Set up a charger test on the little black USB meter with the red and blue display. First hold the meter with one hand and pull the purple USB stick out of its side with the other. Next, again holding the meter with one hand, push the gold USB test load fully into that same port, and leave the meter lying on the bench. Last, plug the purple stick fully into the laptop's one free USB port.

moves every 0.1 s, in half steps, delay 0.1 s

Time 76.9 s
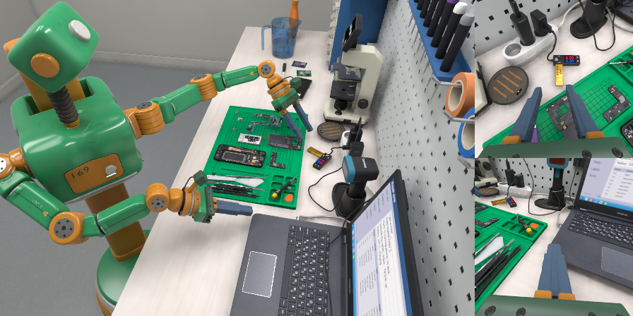C545 R505680377590543512513500401000e402662357 L549679453551574455433501425042e469649476

R511510474499506498500 L457506589501484504500
R507508481 L462514571501490502500
L472516549
L482512532e498510501
L490506515
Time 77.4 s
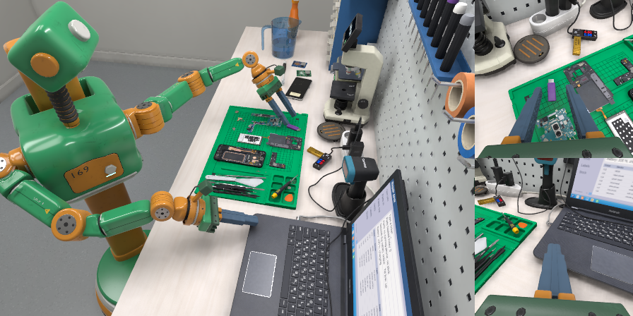C545 R507682372590542509510500401000e403661358 L540681473554575461442500419042e459650482

L493502506
hold
hold
L498500499500500500492
L499502498
L503506497
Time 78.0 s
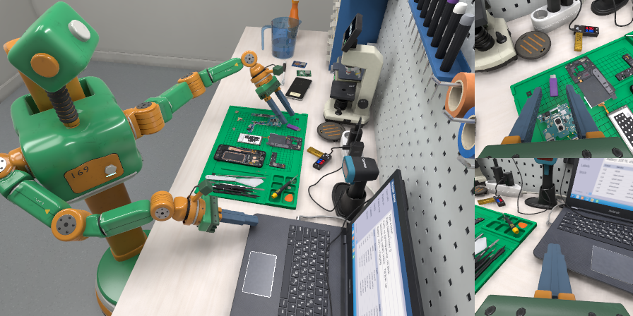C545 R507682372590542509510500401000e403661358 L539682474554575462442500419035e459651482

L503508497
L503508495
L501506496
L501506498500502500500
L503508497
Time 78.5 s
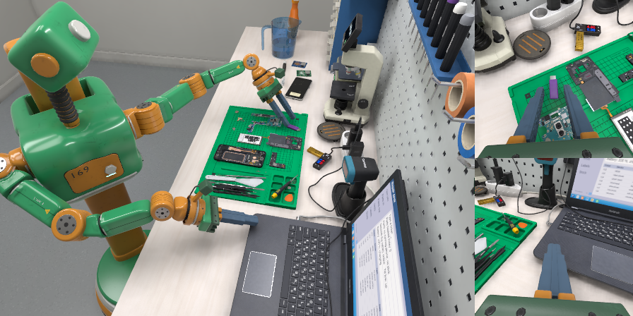C545 R507682372590542509510500401000e403661358 L541684473554575462442500419034e460652482

L503508497
L501508498499500498500
L501506498
L501506498
L501508496
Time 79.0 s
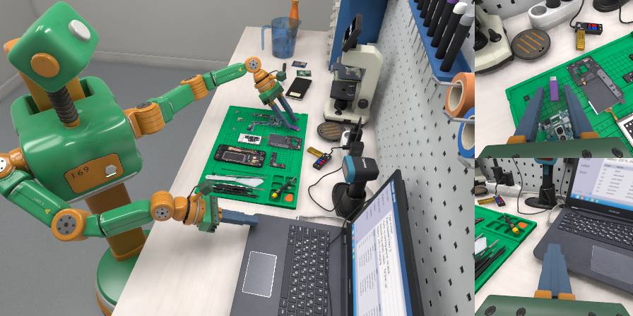C545 R507682372590542509510500401000e403661358 L542686472554574461441500419034e461652481

L499508498
L498506501
L498506499
L496506499
L498498499
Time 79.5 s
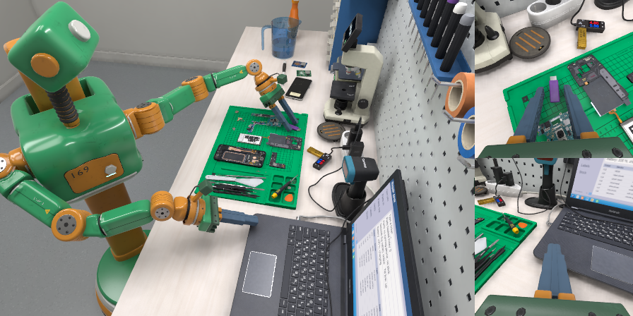C545 R507682372590542509510500401000e403661358 L543689472554574461441500419034e462653481

hold
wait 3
L496500501
hold
hold
L496498499500500500466
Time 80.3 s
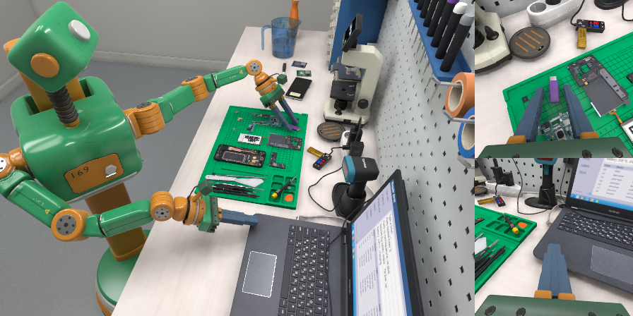C545 R507682372590542509510500401000e403661358 L543689472554574461441500419034e462653481

hold
hold
hold
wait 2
R496502501
R496510501 L498498501
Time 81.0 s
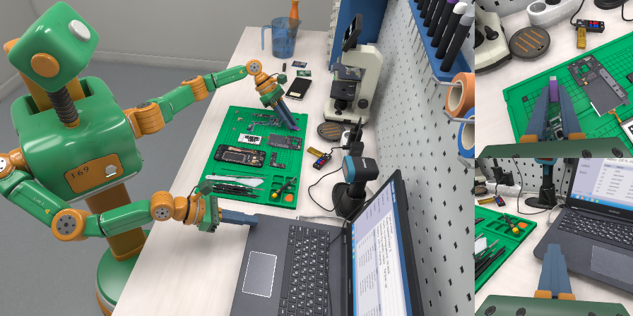C545 R507682372590542509510500401000e403661358 L543689472554574461441500419016e462653481

R498518501
R498518499
R496512499
R496508501
R498510501
